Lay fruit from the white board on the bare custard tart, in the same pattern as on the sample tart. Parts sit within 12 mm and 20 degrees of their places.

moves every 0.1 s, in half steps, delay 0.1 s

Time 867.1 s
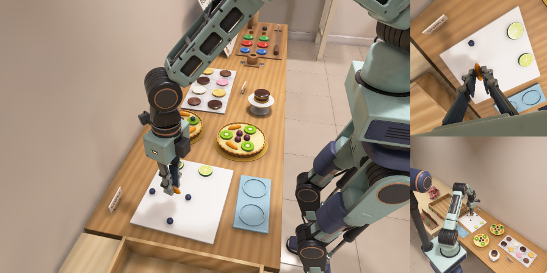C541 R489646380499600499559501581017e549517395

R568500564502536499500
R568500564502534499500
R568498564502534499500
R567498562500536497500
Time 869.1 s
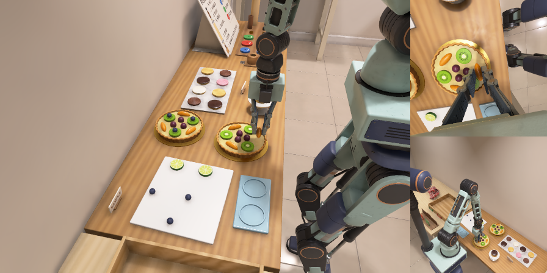C541 R547649435500600500598500480017e564494427

hold
R500514500
R501530502498500501500
R501532502
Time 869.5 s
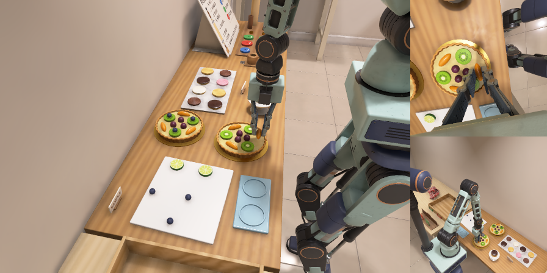C541 R548654435500600500598500480017e561497429

R500524500
R500514497
R500508500500500500510
R501504502500500500505
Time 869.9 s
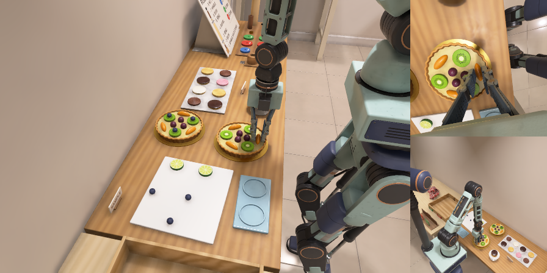C541 R547656435500600500598500480017e558500432

hold
R502500499
R502498499
R500488500
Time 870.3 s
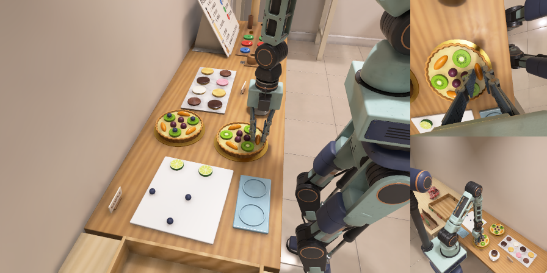C541 R547656435500600500598500480021e558500432

R499476498
R488462487500494500500
R474458469500484500508
R454468449500478500500
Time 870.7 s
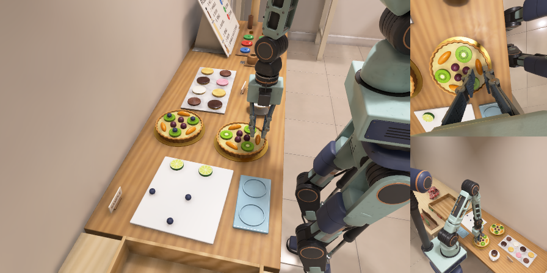C541 R545649432499600500599501486022e564494425

R442480436502476499500e504498432
R434490429502474499500e496508435
R436496428500474500500e491514442
R435500426498474501500
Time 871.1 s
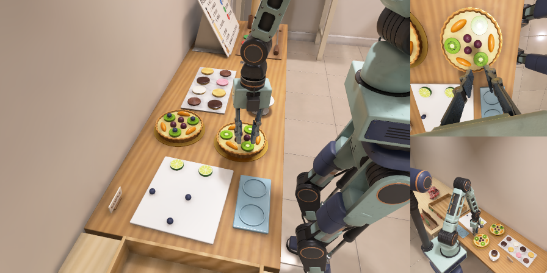C541 R532646417500600500600500505030e563495410

R435500426498474501500
R435502426500474500500
R435502426500474500500
R435502426498474501500
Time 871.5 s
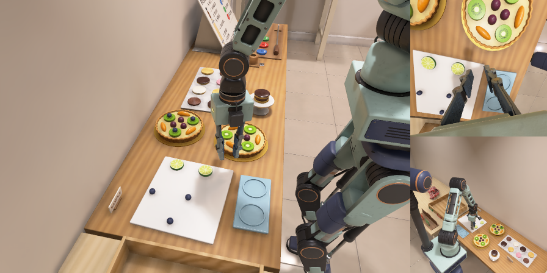C541 R516646399501600500596499527030e560501399

R435500426498474501500
R436502425498474501500
R436504425498474501500
R436506428498474501500
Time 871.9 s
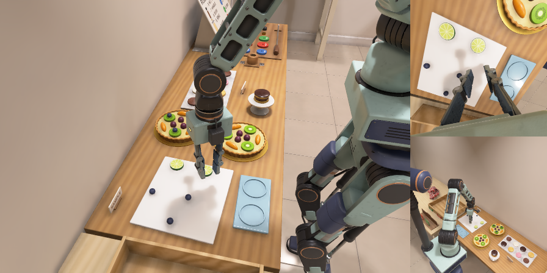C541 R502647382501600500589499545030e557508392

R435506426500474503500
R436510425500474503500
R439514428498474501500
R443518438498474501500
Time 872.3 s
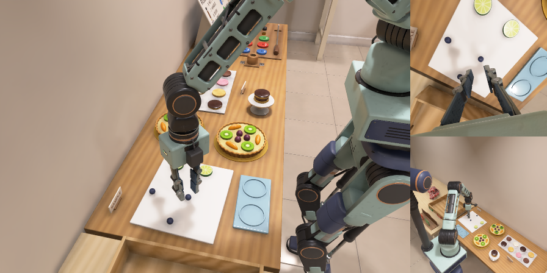C541 R490648368501600500580499560030e551519386

R454518449498474501500
R468518461498478501500
R479516476498484501500
R490508490498490501500
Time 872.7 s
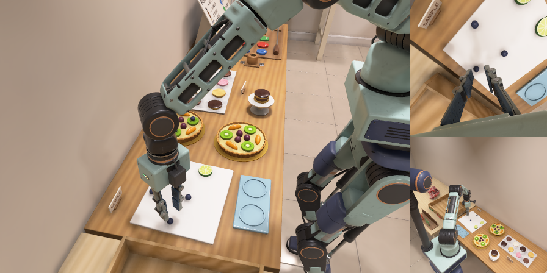C541 R483652359501600500569500572030e547529383

hold
hold
R500500500
R500504500
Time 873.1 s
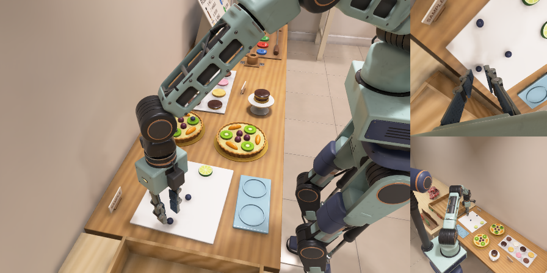C541 R482652359500600499568500574030e547530384

R500516500
R501528502
R501530502
R500524500
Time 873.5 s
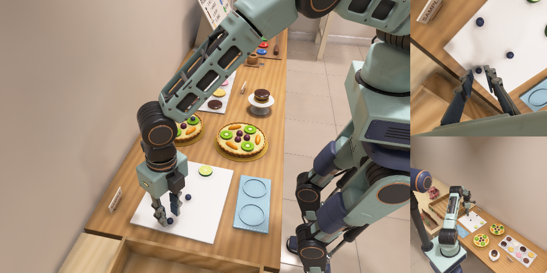C541 R483657359500600500568500574030e546533383

R500516500
R502510499
hold
R500500500
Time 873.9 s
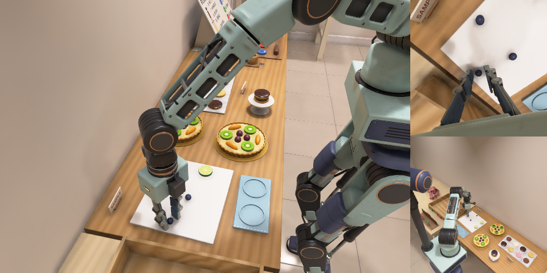C541 R483660359500600499568500573030e546534383

R500500500501500502487
hold
R500500500500500500500
hold
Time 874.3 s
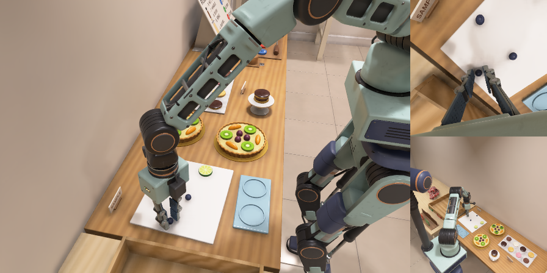C541 R483660359500600500568500573017e546534383

hold
hold
R500498500
R500488500
R501474502
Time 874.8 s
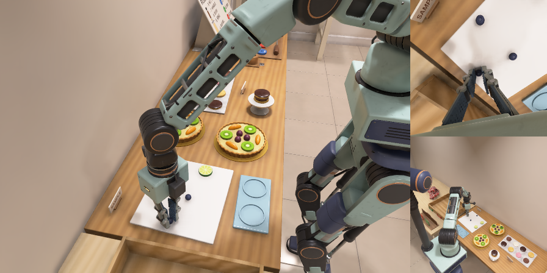C541 R482658359500600500568500573017e546533383

R510458510
R518448521
R535454544
R550466563
